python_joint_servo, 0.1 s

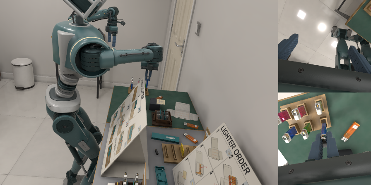R joints 92 -2 -103 69 -83 78 1, 477 75 119, 0 1 -100, 93 -36 0, 10. L joints 108 89 -83 128 -74 109 -138, 298 366 281, 0 0 -100, 0 -100 0, 110. Torso joints 403. Base. Camera -126 -1148 708, 37 81 -46, 93 -36 11
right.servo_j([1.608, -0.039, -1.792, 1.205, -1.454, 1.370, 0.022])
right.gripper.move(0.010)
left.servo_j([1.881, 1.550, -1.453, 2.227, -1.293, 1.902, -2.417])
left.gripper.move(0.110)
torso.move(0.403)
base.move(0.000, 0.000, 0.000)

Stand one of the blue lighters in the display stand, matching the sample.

right.servo_j([1.657, 0.061, -1.771, 1.318, -1.434, 1.400, 0.031])
right.gripper.move(0.007)
left.servo_j([1.882, 1.549, -1.452, 2.227, -1.292, 1.903, -2.416])
